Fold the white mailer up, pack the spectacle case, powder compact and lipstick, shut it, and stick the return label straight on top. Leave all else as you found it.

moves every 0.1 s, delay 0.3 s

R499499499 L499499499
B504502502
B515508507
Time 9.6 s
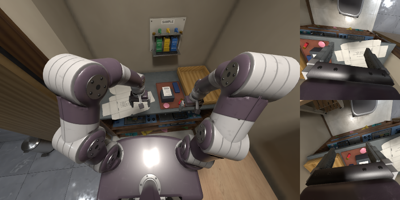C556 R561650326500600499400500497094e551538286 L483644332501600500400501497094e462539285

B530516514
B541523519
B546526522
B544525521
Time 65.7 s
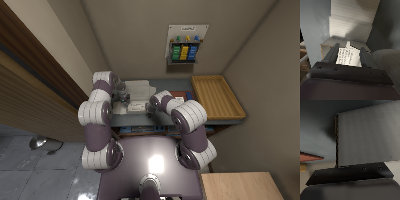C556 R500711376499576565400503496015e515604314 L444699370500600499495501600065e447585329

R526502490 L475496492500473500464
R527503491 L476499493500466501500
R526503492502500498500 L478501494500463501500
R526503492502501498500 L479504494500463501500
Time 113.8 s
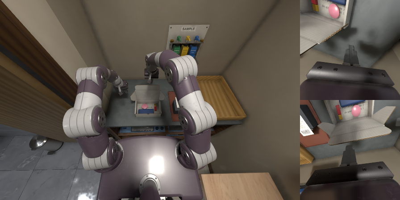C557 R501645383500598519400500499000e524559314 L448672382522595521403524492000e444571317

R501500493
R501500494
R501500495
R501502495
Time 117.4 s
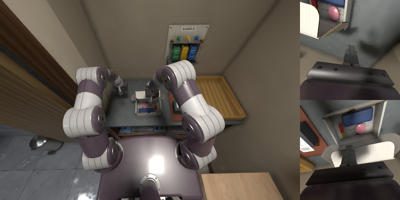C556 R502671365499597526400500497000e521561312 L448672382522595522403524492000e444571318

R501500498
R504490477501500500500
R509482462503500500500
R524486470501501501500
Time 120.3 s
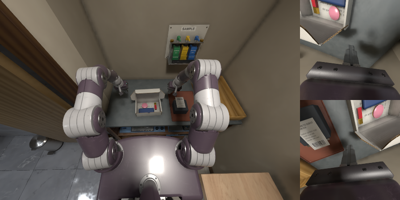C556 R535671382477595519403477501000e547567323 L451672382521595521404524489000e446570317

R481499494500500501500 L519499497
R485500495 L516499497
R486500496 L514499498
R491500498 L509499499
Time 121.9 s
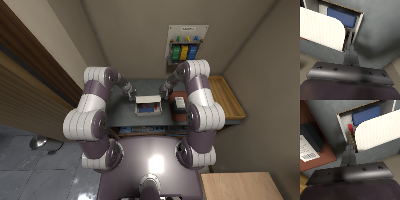C556 R522678369478597508403478499000e540567323 L465678367520597512404522486000e453570316

R496524485496499501500 L505524487496501499500
R497522488 L505521489
R497518491 L504518492
R496511495 L504511495499500498500
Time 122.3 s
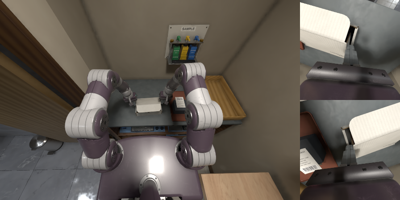C556 R523688360479598500402479500000e539573325 L466688359521598503403521485000e453575318

R497504498 L502505497
R504501499 L495502497
R513497499 L489501497
R522483500499500501500 L492502499500502499500
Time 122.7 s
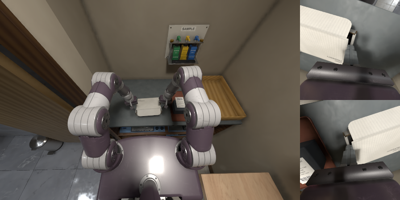C556 R523694358479598500402479499000e539576326 L466694357521598502403521485000e453578319

R525467501499499501500 L498503500501504500500
R517454501500496500500 L502503500501505500500
R507448500501490499500 L503503500501504500500
R500455499502479497500 L502506500501502500500
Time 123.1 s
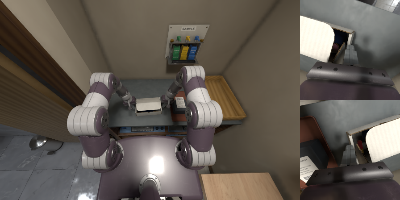C557 R530690358478598499402478499000e545572323 L464695356522597501403522487000e452579319

R497464499503469496540 L500510499
R493470500504464496540 L500510500
R489473500504463496540 L500507500
R481480498504463496538 L500505499
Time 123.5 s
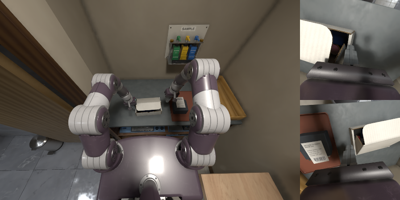C556 R532670359481598497405480477000e544560316 L464698357522598501403522492000e452582320

R475488498504463496500
R471494498504463496500
R470498498504464496500
R469500497504464496500
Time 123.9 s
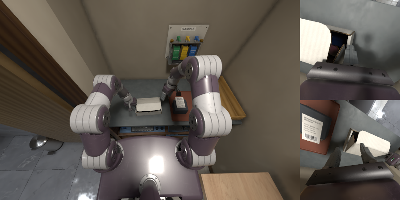C556 R526661359489599495430488429074e538556313 L464700357522597502403522492000e451583321

R469502497504464497500
R470507498504468497500
R470513498503475498500
R473520497502486499500
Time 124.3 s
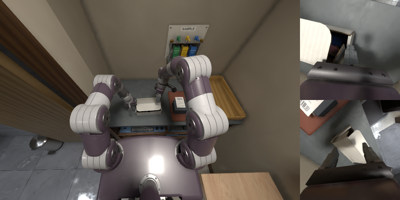C556 R513660358497600497477496403074e529556311 L464700357522597502403523492000e452583321

R478523498
R488515499
hold
hold
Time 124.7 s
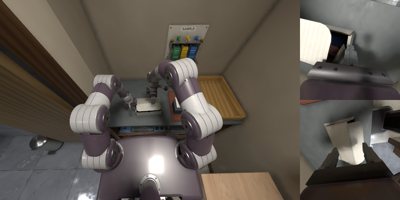C556 R501667357501600500508500400074e521562313 L464699357523597502403523492000e452583321

hold
hold
hold
R499515500500499500496
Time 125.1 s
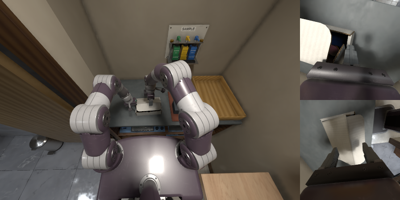C556 R499670357501600500508500400074e520562314 L464700357523597502403523492000e452583321

R499529500
R499531501
R500525502501500500496
R500518502502500501500
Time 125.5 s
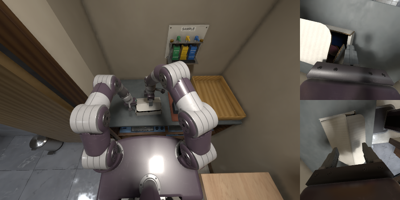C556 R499676357501600500508500400070e519566316 L464699357523597502403523492000e452583321

R500512502504500501493
R501510502507500500500
R501509502509500500496
R500508502510500501500
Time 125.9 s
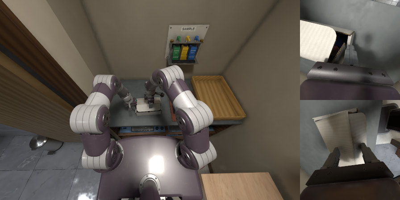C556 R499684358500600502508502400060e518572319 L464700358523597502403523492000e452583321

R499508503510500501500
R499509501507500501500
R499511498504500501500
R500514496502500500500
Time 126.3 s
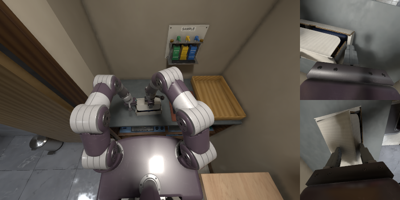C556 R499688359499599516508516402056e517573318 L464700358522597502403523492000e452583321

R500515495
R500511496
hold
R500504497
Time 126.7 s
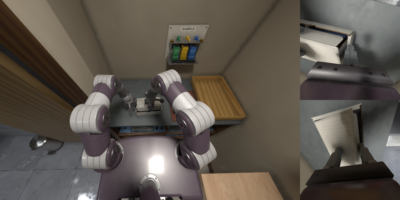C556 R499693358499598520508520402057e516576317 L464700358522597503403523492000e452583321

R501505494499500500515
R501505491497500500500
R501503491495500500518
R501504492495500499500
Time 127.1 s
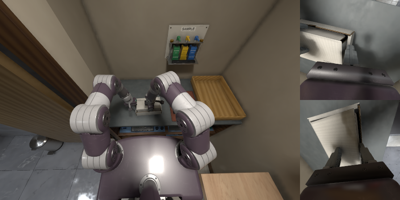C556 R499695356499598520508520402072e515577317 L464699357522597502403523492000e452583321

R501503495495500499500
R501506496494500499500
R501507498494500500500
hold
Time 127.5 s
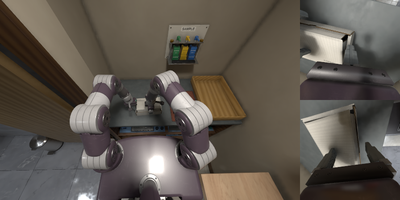C556 R499696354499599514508514401090e515577319 L464700357523597502403523492000e452583321

hold
hold
R500504499
R500507499
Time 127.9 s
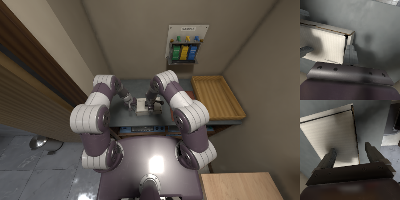C556 R499698354499600510508510401090e515579321 L464700358523597502403523493000e452583321

R500508499
R501507499
R501505499
hold
hold
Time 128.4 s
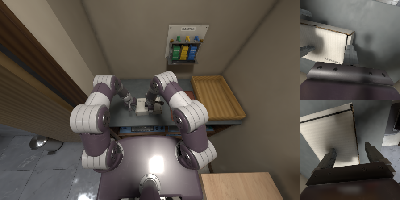C556 R499700354499600510508510401090e514581321 L464700358522597502403523492000e452583321

R500485499 L497488497
R502468499499501500460 L495473497
R510458499499507501460 L497476498
R522458496498514503460 L500489497
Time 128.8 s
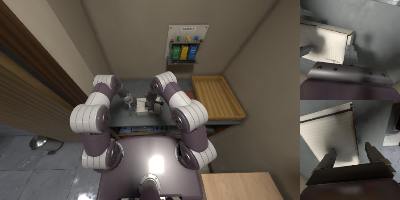C556 R499699353499600509508510401090e515579320 L464698357522597502403523492000e452582320

R537464490498519505474
R550472483498522506500 L500500502501502501528
R558479477498524506500e540472487 L497501514505507507500e500502500
R560484474498524505500 L495501528510514513500
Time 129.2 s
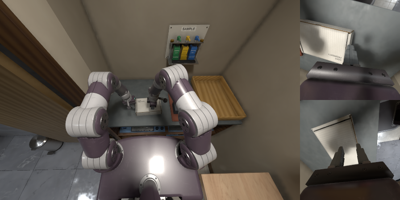C556 R508682352496600508490508401024e524565315 L463692357522597502403522492000e452577318

R561486473498524505500 L496499538513518516500
R561487474498524505500 L498497544515521516500
R563489480498524505500 L502494551517524516500
R565492486497523505500 L507491554518526515500
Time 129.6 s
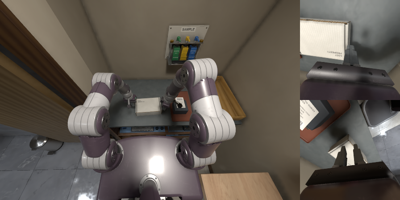C556 R532675342490599509456503410024e541555307 L461693367508599510401507511000e455579320

R566495494497523505500 L515488557520527513500
R566497501498524505500 L522485558521529512500
R567497504498524505500 L531483555521531510500
R566497503498524505500 L539481552521533509500
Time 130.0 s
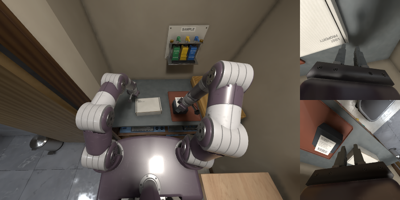C556 R559671337484598510429496430024e558553300 L464690389495594534413479545028e461584323

R564497503498523505500 L548480546520534508500
R561497503499522504500 L555481538520535507500
R556497503499521504500 L562484529519536506500
R549498503499518503500 L565486519518536505500
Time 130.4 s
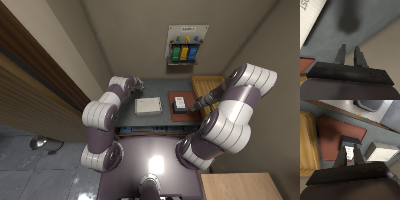C557 R586670339479597514410487459024e575557299 L479683411505580560446452569028e466591325

R541498503499515503500 L567490508516536503500
R532498502499512502500 L568494498514536503500
R518498500499507501500 L566500486512536503500
R506498499 L564503477511536502500
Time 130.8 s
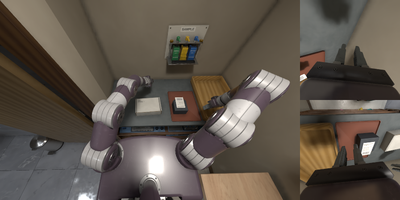C557 R607669341477596518403480484024e586563299 L506678421533565568489431571028e472597329

L557508469509534500500
L551511464507533499500
L544514460506531498500
L538515459506529497500
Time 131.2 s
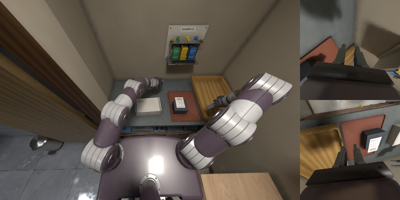C557 R612669342478596518403479491024e589564299 L534680413563557553525421555028e478604330

L530516459505526496500
L523515462504522496500
L512509475502514497500
hold
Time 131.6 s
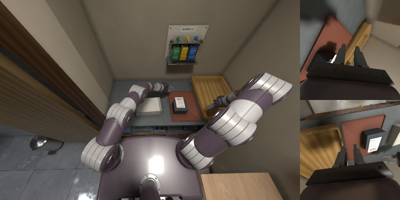C557 R612669342478596518403479491024e589564299 L551687397581551528542416534028e482615330

hold
hold
hold
hold
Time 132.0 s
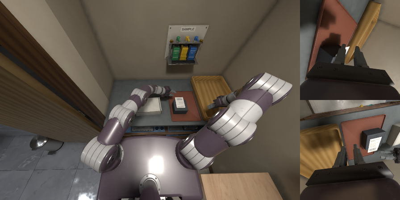C557 R612669342478596518403479490024e589564299 L554689392585549518544414527028e482619330

L499498498
R498498498 L498498498
L498498498
hold
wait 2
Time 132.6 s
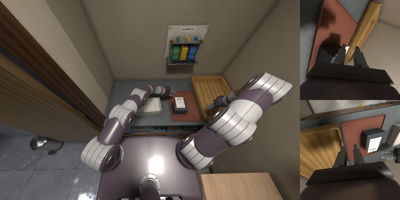C557 R612669341478596518403479490024e589564299 L554689391585549518543414527028e482619330

L498510497
L497520495
R499499499 L499520495
L503513497501500500500
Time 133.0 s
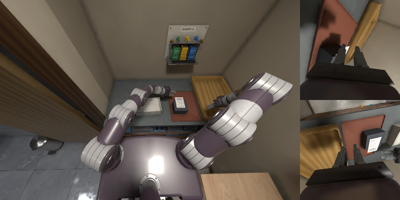C557 R612669341478596518403479490024e589564299 L554690391585549518544414527028e482620330

L508507496
L512504495
L513503495
L512503495
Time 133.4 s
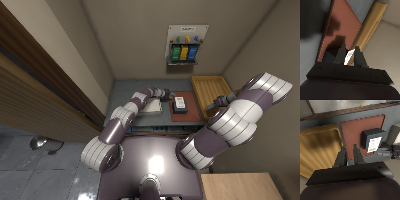C557 R612669341478596518403479490024e589564299 L555697390585549518544414527028e483627328

L507501496
hold
hold
L499498499500500500472
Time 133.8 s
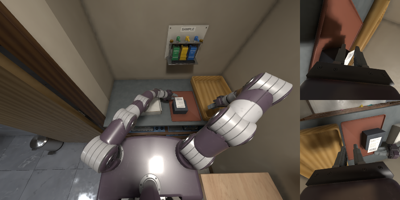C557 R612669341478596518403479490024e589564299 L561699388585549518544414527028e485631327

hold
hold
hold
hold
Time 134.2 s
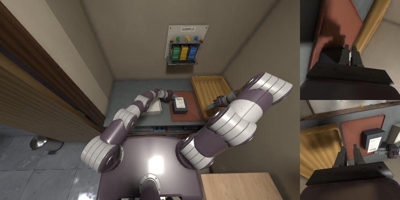C556 R612669342478596519403479490024e589564299 L561698389585549518543414526000e486631327

hold
L499500498
hold
hold
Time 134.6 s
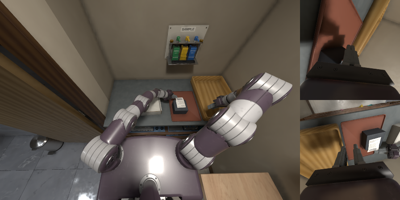C557 R612669342478596518403479490024e589564299 L561699389585549518544414527000e485631327

L498492498506503500500
L498483498512506500500
L499473496516508500500
L498467494516509500500
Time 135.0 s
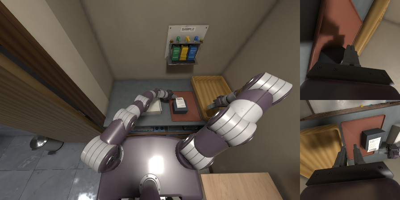C557 R612669341478596518403479490024e589564299 L561698388586548518544413523000e485630327

L496460495514508500500
R495499499 L490458497511506500500
R477502502499500498500 L472470497506503498500
R457505504498500496500 L453485496502500495500
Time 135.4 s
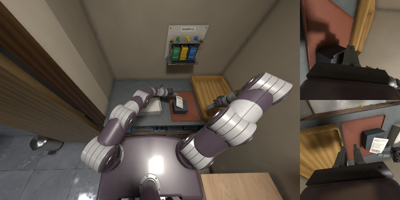C557 R612669341478596518403479490024e589564299 L560685387587544519546411498000e485616327

R440506506497500495500 L441494496500499494500
R431507507496500495500 L437495496500499494500
R430508507496500496500 L437497496500499493500
R431509507496500496500 L439499495499499493500
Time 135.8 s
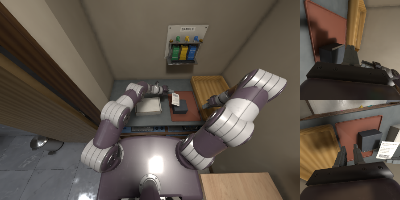C556 R596671343482597516402484491024e579560302 L543676386590539521541409492000e475604328

R430509507496499496500 L439501495499499494500
R429508508496499496500 L438503496500499494500
R429508507497500496500 L438505496500499493500
R432508507497500496500 L439507496500499494500
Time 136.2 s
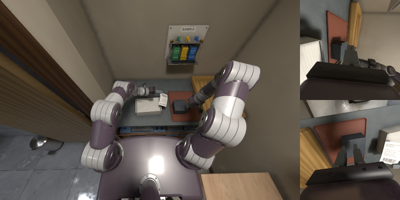C557 R567676346490599509401491491024e562558308 L517676385592531523533406493000e459603330

R437508506496499497500 L444508496500499494500
R445507506497499498500 L451508497500499495500
R454506504498500498500 L458507497499499496500
R464504503498500498500 L467504497500500497500
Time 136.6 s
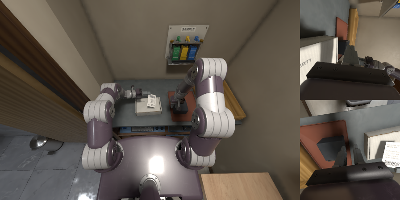C557 R540679349497600504400498491024e543560315 L492679383594522526525403493000e443608330

R479502502 L481502497500500498500
hold
hold
hold
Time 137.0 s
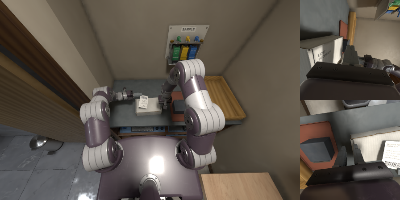C557 R524681351501600501400501491024e532563317 L478681382595518526520402493000e433614329

hold
hold
R501500500 L501499500
hold
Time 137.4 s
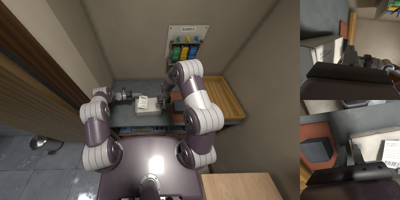C557 R524682351501600501400501491024e532563317 L478681382595518526520402493000e433614329

R502499499
hold
hold
L500499498501495500500
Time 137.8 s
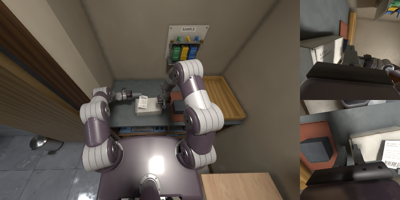C557 R524682351501600501400501491024e532564317 L478681382595518526520402493000e433614329

L500501498502491499500
L501506498
R497500499 L501513498501498500500
R478503501 L501516499
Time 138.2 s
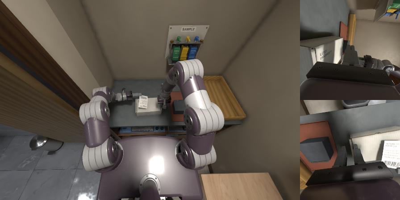C557 R524682351501600501400501491024e532563317 L478682382593517533520402493000e433613328

R457506504 L500516500
R444508505500500501500 L499515499501500499500
R438509504 L499515498503500498500
R440510504 L500514499504500498500
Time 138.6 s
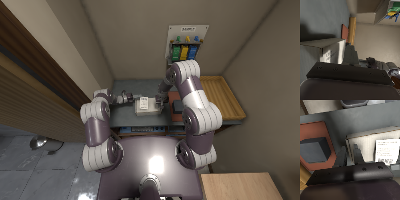C557 R515683352501600501400501491024e526566318 L478688382592516534520402493000e433619328

R447512503500500501500 L501512499503501498500
R465519502 L501507499502500499500
R482526501
R494518500
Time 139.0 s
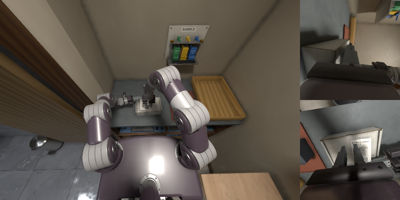C557 R491688354501600500400501491024e512574318 L478694382593512534517402488000e434628328

R499506499
hold
hold
R501507499
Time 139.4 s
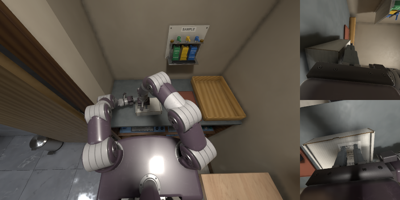C557 R486695354500600500400500491024e508581320 L478695382593512535517402488000e433629327

R501515500
R501515500
R501510499
R501506498
